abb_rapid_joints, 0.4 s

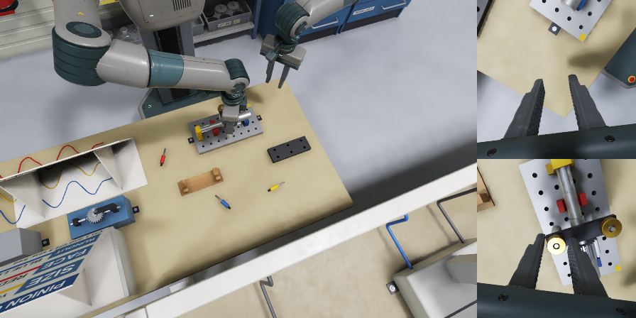R joints 109 5 -116 99 -74 64 24, 538 54 98, 0 -1 -100, -88 47 0, 35. L joints 95 55 -90 131 -85 92 -154, 458 256 148, 0 0 -100, -77 -64 0, 36. Torso joints 658. Camera 960 -148 942, -32 20 -93, 40 92 6
T_ROB_R: MoveAbsJ [109.0,5.2,-116.4,99.5,-73.7,64.0,23.9], vmax, fine, tool0;
T_ROB_R: g_MoveTo 34.5;
T_ROB_L: MoveAbsJ [95.0,55.1,-89.7,131.0,-85.1,91.7,-154.3], vmax, fine, tool0;
T_ROB_L: g_MoveTo 36.3;
Set_torso [658.4];

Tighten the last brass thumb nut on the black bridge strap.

T_ROB_R: MoveAbsJ [105.0,7.2,-111.1,99.6,-77.8,69.1,-35.4], vmax, fine, tool0;
T_ROB_L: MoveAbsJ [95.1,55.1,-89.7,131.0,-85.0,91.7,-154.3], vmax, fine, tool0;
Set_torso [657.4];
